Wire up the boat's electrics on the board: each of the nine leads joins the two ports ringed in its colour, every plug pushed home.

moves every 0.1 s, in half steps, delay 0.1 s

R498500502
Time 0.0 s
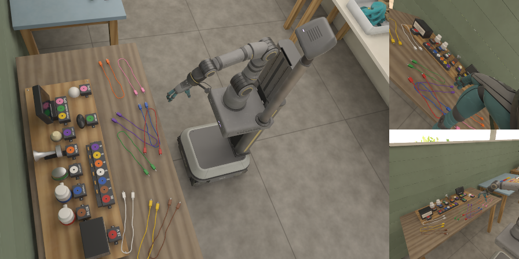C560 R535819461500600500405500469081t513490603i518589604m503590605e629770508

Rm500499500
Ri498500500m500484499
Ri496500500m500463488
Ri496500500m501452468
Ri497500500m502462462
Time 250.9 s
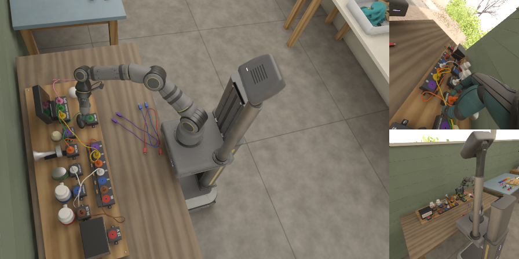C560 R434845436495600500506500400016t513519605i513560605m505536563e505783459

B463550501
B466546501
B470540501
B475533500
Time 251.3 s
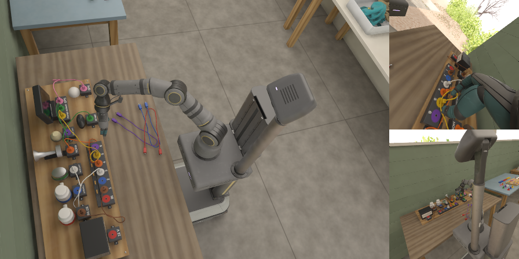C560 R455844421495600500506500400016t513519605i513560605m505536563e527783443

B482525500
B488517500
hold
hold
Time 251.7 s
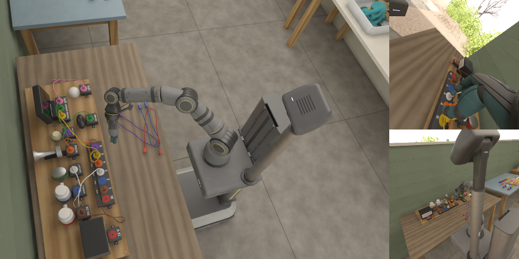C560 R466844414495600500506500400016t513519605i513560605m505536563e539783435

hold
hold
hold
hold
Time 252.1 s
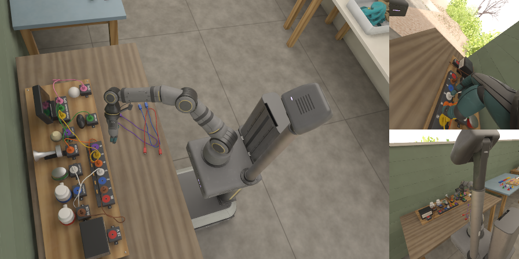C560 R465845414495600500506500400016t513519605i513560605m505536563e539783435

hold
R508506508499512494500
R519512517499524485500
R535520528499542475500
R543526536497552469500
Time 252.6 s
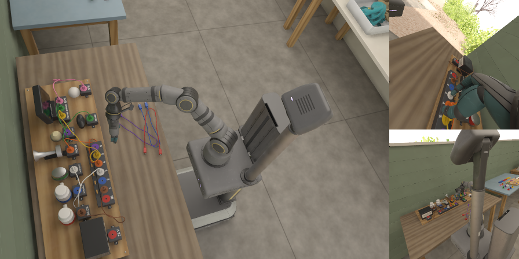C560 R467846416501600500497500400016t513519605i513560605m505536563e541781436

R550530542493560466500
R551532544490562465500
R553534547485564466500
R553534547483562467500
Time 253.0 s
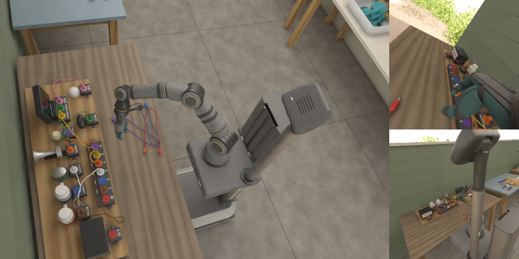C560 R476851423518598493464500407016t513519605i513560605m505536563e546778439

R553534547478562470500
R553536545476562472500
R554540543473562475500
R554544541472562477500
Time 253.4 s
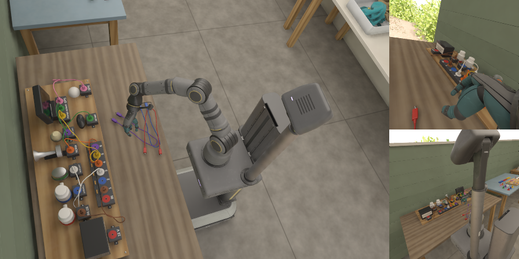C560 R486857431530591470430499429016t513519605i513560605m505536563e552776444

R553550537469562481500
R549554529469562483500
R539558517468558487500
R530560505471552491500
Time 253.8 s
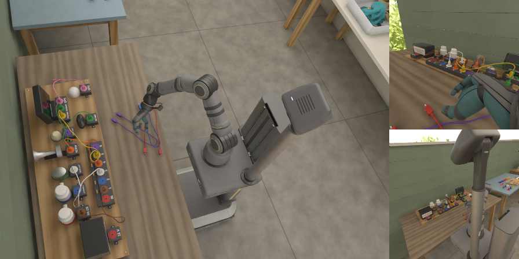C560 R496866436523578442407500462016t513519605i513560605m505536563e558777451

R516560491480536496500
R507552485
R501534486
R500514492500500500500
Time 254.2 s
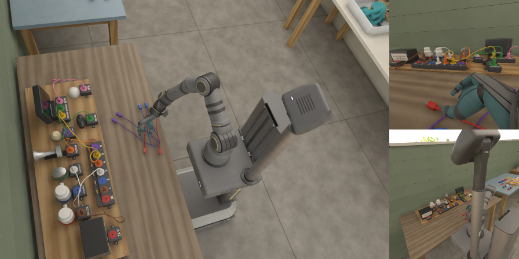C560 R500876436510568428401500487016t513519605i513560605m505536563e561782458

hold
hold
R500510484500502498500
R502520466500504498500
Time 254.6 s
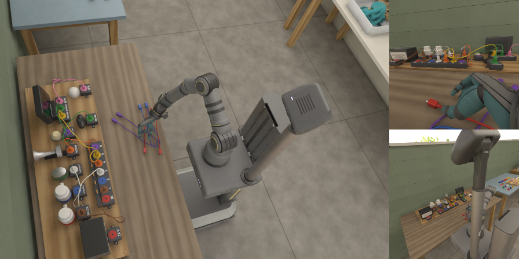C560 R500878435509568427401500487016t513519605i513560605m505536563e561783458

R503532449501504496500
R504538446501506496500
R502536455
R500526473
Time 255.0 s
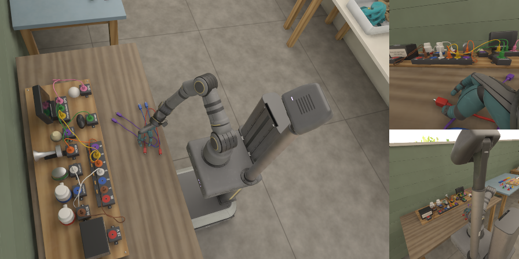C560 R500884426509568427401502490016t513519605i513560605m505536563e560785459

R501514488
hold
hold
hold
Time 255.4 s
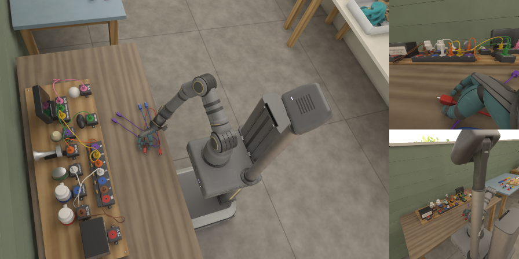C560 R501887423508568427400502491016t513519605i513560605m505536563e559787460

Rt500505500i500495500
hold
Rt500505500i500495500
Rt500504500i500494500
Rt500504500i500495500
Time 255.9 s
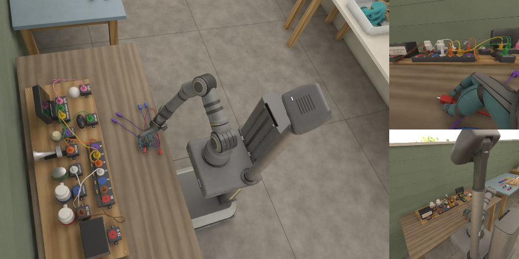C560 R501887423508568427400502491009t513524605i513555605m505536563e559787460

Rt500504500i501494500
Rt500505500i501494500
Rt500504499i501495499
Rt501510497i502489496m500500498
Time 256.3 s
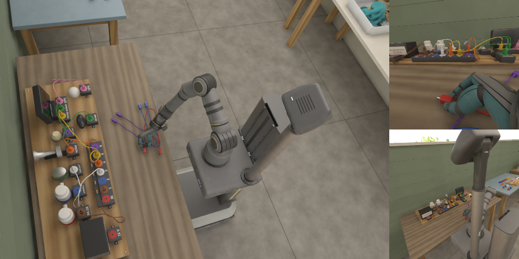C560 R501887423508568427400502491005t513526605i513551606m505536563e559787460

Rt501516494i502484493m500500497
R498490500t501517494i502484493
R498476500502498500500t502519493i503483493m500500497
R497446495512490503500m500500497
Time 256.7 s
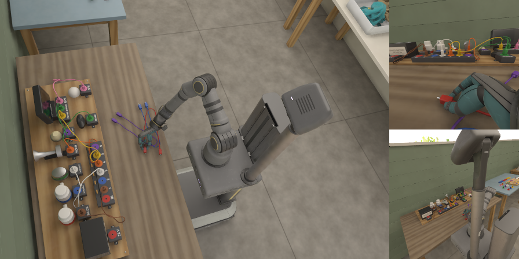C560 R500886424508568427400502491003t513527605i513549605m505536560e559787460

R493414486529474507500
R485398468545462510500t502518494m500500497
R472402442552456514500
R461418419553456518500
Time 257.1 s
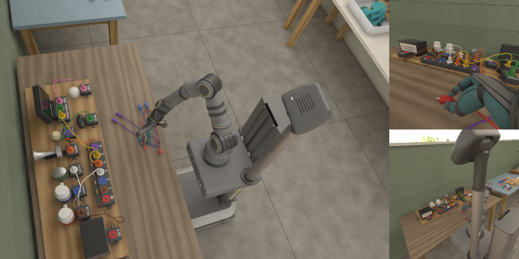C560 R499871421516582445403501474002t512528604i516549606m505536557e561773449

R452438405552454522500t503517494i500482493m500500498
R450456396550454526500
R447468392547454529500
R447472390544456532500t503518494m500501498
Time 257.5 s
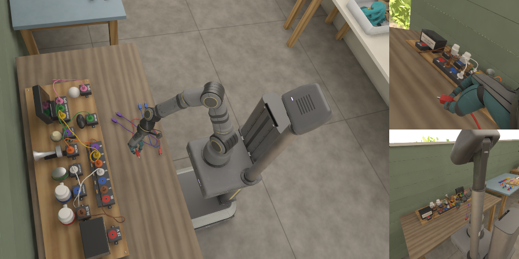C560 R490861404514597480415501447003t513528605i513550606m505536555e562763431

R447476390541454536500
R449478390538454539500
R451480392535454543500
R451480392533456546500
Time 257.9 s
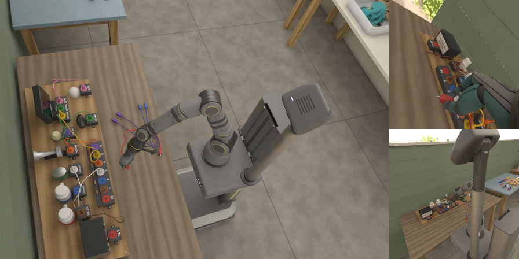C560 R479856382488599510437501423003t514528605i513550606m505537553e558762419

R450484394530456548500
R452498395527454551500
R453514399523454552500
R458538413520456550500
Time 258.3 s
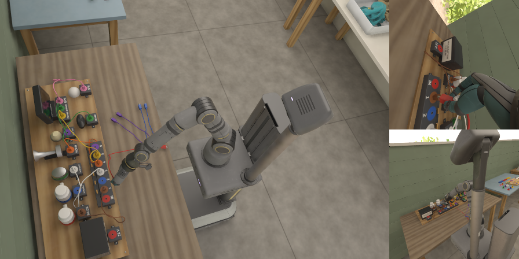C560 R470855365458589519459500409003t514528605i513550606m505537553e554764413

R468564433515462544500
R479574456507472532500
R489564477502486519500
R494542490
